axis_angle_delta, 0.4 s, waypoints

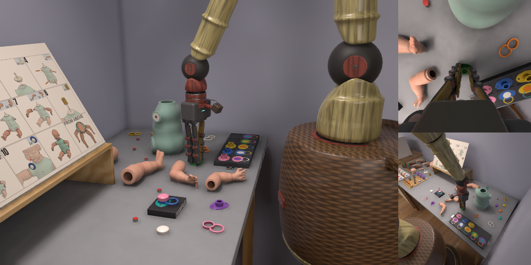R 432 -165 26, 0 0 -100, -62 -78 0, 18. Base. Camera 460 936 437, -3 -96 -29, -100 4 -1

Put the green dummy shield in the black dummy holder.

position: -1.3 -1.7 6.2; rotation: -0.01 -0.01 1.00 2.8; gripper: 1.4
base: 0.0 0.0 0.0
